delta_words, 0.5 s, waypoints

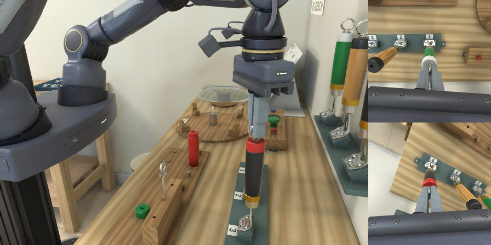R 120 191 448, 0 100 0, -27 0 96, 4. L 185 192 679, 0 100 0, 37 0 93, 4. Base. Camera 421, -1 37 93, 100 3 0

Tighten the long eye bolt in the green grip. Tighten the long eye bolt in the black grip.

R left 1 cw 1 open 33 L left 1 cw 1 open 33 B500500500
